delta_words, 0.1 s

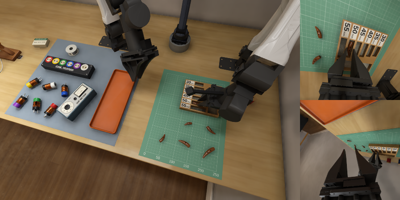R -71 466 312, 21 71 -67, 60 45 66, 28. L 168 556 249, -19 97 15, 20 -11 97, 17. Camera 588, -4 90 43, 100 5 0

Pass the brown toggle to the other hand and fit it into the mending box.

R right 0 tipaway 0 L right 2 up 15 away 1 tipaway 0 close 1
